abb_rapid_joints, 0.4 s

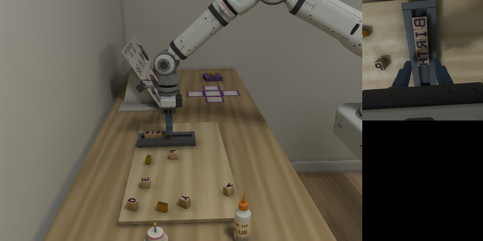R joints 12 54 77 0 48 -13, 696 -131 74, 0 0 -100, 3 -100 0, 44. Torso joints 543. Base. Camera 644 884 543, 1 -92 -40, -100 0 -2
MoveAbsJ [11.6,54.5,77.2,-0.2,48.3,-13.4], vmax, fine, tool0;
g_MoveTo 43.9;
Set_torso [543.3];
Set_base [0.0,0.0,0.0];

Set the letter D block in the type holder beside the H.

MoveAbsJ [3.6,52.9,74.5,0.0,52.7,-23.0], vmax, fine, tool0;
Set_base [0.2,0.0,0.0];
